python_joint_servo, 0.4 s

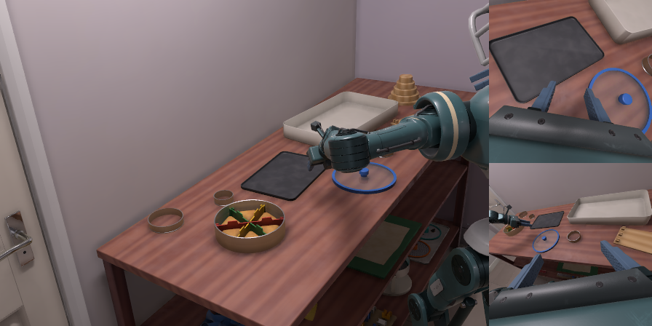R joints 51 59 -31 120 -75 59 -14, 444 -132 269, 32 83 -45, 91 -40 -9, 110. L joints 76 121 -96 136 -122 34 36, 332 452 95, 67 4 -74, 8 -100 2, 55. Torso joints 395. Base. Camera -1124 879 864, 89 -11 -44, -16 -98 -7
right.servo_j([0.890, 1.037, -0.549, 2.092, -1.314, 1.034, -0.245])
right.gripper.move(0.110)
left.servo_j([1.332, 2.108, -1.679, 2.376, -2.128, 0.593, 0.632])
left.gripper.move(0.055)
torso.move(0.395)
base.move(0.000, 0.000, 0.000)

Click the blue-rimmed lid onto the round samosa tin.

right.servo_j([0.886, 1.038, -0.550, 2.093, -1.315, 1.032, -0.248])
left.servo_j([1.215, 2.065, -1.617, 2.377, -1.864, 0.432, 0.222])
torso.move(0.396)
